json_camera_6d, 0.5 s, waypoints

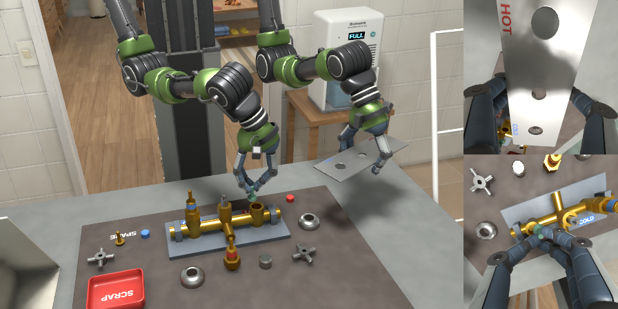R 46 67 967, -9 89 44, -100 -8 -3, 0, tips 0 -9 145, 12 9 147, -12 2 146. L 304 15 1002, 4 85 52, 59 40 -70, 56, tips 0 38 145, 12 -35 146, -12 -35 146. Base. Camera 693, -4 -86 -51
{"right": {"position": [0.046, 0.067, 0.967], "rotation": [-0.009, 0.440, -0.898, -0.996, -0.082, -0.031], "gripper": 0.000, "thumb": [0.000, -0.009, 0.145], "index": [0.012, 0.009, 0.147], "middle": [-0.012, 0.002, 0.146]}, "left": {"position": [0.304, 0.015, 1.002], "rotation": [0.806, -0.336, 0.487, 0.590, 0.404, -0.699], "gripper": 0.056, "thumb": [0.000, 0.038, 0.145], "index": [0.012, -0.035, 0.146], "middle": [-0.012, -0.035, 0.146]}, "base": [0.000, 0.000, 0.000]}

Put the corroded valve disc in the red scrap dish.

{"right": {"position": [-0.086, 0.118, 0.886], "rotation": [-0.352, 0.426, -0.834, -0.930, -0.256, 0.263], "gripper": 0.000, "thumb": [0.000, -0.005, 0.143], "index": [0.012, 0.003, 0.145], "middle": [-0.012, 0.001, 0.145]}, "left": {"position": [0.303, 0.015, 1.001], "rotation": [0.806, -0.336, 0.487, 0.590, 0.404, -0.699], "gripper": 0.042, "thumb": [0.000, 0.030, 0.144], "index": [0.012, -0.031, 0.145], "middle": [-0.012, -0.031, 0.146]}, "base": [0.000, 0.000, 0.000]}
